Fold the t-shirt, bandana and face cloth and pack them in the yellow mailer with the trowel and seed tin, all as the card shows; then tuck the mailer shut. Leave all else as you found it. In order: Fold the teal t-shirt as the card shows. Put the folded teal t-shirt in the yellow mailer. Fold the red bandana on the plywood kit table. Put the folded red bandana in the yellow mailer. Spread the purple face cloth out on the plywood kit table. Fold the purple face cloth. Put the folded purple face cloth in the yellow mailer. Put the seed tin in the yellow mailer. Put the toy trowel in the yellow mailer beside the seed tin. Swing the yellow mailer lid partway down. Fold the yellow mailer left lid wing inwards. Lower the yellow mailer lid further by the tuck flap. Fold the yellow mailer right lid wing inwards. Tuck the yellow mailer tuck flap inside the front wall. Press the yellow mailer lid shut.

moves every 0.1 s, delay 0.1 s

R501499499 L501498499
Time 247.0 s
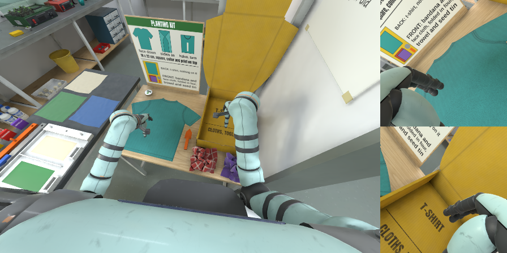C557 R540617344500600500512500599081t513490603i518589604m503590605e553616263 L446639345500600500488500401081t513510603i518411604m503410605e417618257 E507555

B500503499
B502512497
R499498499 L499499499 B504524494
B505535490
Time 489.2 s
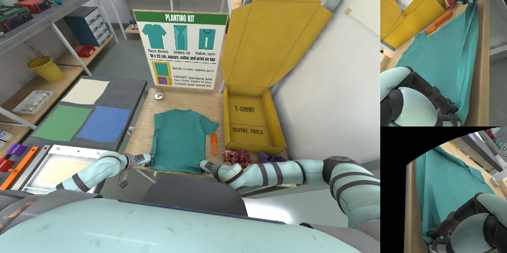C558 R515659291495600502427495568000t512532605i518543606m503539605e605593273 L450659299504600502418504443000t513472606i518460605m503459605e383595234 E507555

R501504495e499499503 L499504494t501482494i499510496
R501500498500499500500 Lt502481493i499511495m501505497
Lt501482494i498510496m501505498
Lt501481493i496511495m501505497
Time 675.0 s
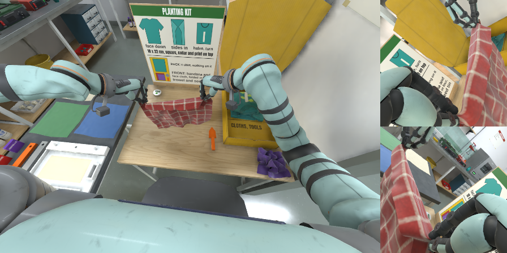C558 R512585339481597515426476563000t513533605i519542605m503543605e584595286 L458585336518597517429524434000t512468605i518458605m504459605e374525277 E507555

hold
hold
hold
hold
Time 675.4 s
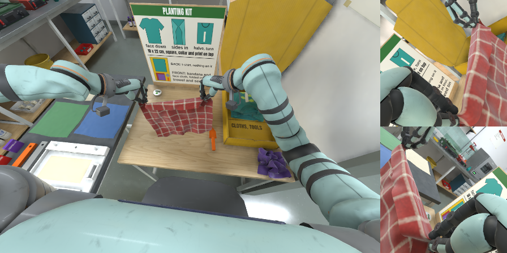C558 R513585339482597515426476563000t513533605i519542605m503543605e584595286 L458585336518597516429524433000t512468605i518458605m504459605e375525276 E507555

hold
hold
hold
hold
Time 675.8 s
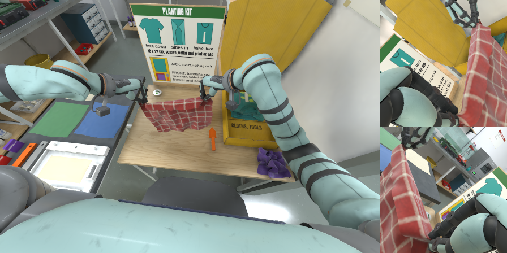C558 R512585339482597515426476563000t513533605i519542605m503543605e584595286 L458585336518597516429524434000t512468605i518458605m504459605e374525277 E507555

hold
hold
hold
hold
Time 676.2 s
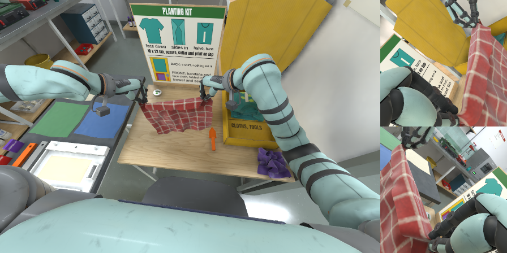C558 R512585339482597515426476563000t513533605i519542605m503543605e584595286 L458585336518597516429524434000t512468605i518458605m504459605e375525277 E507555

hold
hold
hold
hold
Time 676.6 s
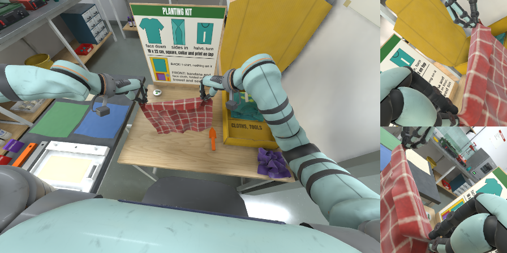C558 R512585339482597515426476563000t513533605i519542605m503543605e584595286 L458585336518597516429524434000t512468605i518458605m504459605e375525276 E507555

hold
hold
hold
hold
